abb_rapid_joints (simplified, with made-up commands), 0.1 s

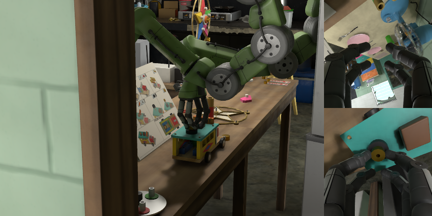R joints -42 -10 49 67 60 -141 -161, 355 84 138, -11 3 -99, -19 -98 -1, 21, tips 19 -18 148, 18 19 148, -18 12 146, -18 -13 146. L joints 16 -19 55 92 149 100 27, 574 340 323, 68 20 -71, 13 92 38, 25, tips 18 20 147, 18 -21 147, -18 -20 146, -18 20 147. Torso joints 829. Base. Camera -640 1465 677, 61 -74 -27, -77 -63 -1
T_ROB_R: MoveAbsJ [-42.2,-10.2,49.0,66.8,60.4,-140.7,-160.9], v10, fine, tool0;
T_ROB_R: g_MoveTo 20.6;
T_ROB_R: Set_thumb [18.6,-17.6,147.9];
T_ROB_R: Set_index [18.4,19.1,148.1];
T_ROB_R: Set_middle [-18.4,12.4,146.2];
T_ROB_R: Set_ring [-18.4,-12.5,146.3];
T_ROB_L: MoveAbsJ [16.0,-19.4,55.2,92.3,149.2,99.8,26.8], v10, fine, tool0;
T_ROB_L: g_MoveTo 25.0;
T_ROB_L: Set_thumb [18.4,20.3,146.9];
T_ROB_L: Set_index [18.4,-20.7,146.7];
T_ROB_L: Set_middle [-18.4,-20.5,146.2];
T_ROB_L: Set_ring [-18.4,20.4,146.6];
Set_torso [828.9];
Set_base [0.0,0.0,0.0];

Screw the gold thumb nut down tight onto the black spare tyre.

T_ROB_R: MoveAbsJ [-41.9,-12.2,51.4,65.9,57.9,-136.1,-145.4], v100, fine, tool0;
T_ROB_R: g_MoveTo 3.7;
T_ROB_R: Set_thumb [18.6,5.4,134.9];
T_ROB_R: Set_index [18.4,-14.9,128.1];
T_ROB_R: Set_middle [-18.4,-13.6,129.2];
T_ROB_R: Set_ring [-18.4,13.5,129.3];
T_ROB_L: g_MoveTo 25.1;
T_ROB_L: Set_thumb [18.4,20.6,146.5];
T_ROB_L: Set_index [18.4,-21.4,146.8];
T_ROB_L: Set_middle [-18.4,-19.7,146.2];
T_ROB_L: Set_ring [-18.4,20.4,146.9];
Set_base [-0.1,-0.1,0.0];
